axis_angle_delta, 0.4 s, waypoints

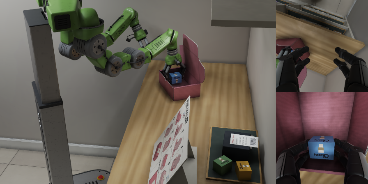R 626 64 909, 12 -1 -99, -99 7 -12, 57, tips 18 -36 146, 18 37 147, -18 37 146, -18 -37 146. L 553 296 984, 30 -36 -88, 30 91 -27, 70, tips 18 43 147, 18 -43 147, -18 -43 147, -18 43 147. Base. Camera -269 -1778 1931, 30 82 -48, 94 -35 -3

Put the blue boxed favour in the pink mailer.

right position: 0.0 0.0 -1.3; rotation: 0.26 -0.96 -0.11 0.2; gripper: 4.0; thumb: 0.0 0.5 -0.1; index: 0.0 -0.8 -0.1; middle: 0.0 -0.8 -0.1; ring: 0.0 0.7 -0.1
left position: 0.0 0.0 0.0; gripper: 7.0; thumb: 0.0 0.0 -0.1; index: 0.0 0.0 0.0; middle: 0.0 0.0 0.0; ring: 0.0 0.0 -0.1
base: 0.0 0.0 0.0
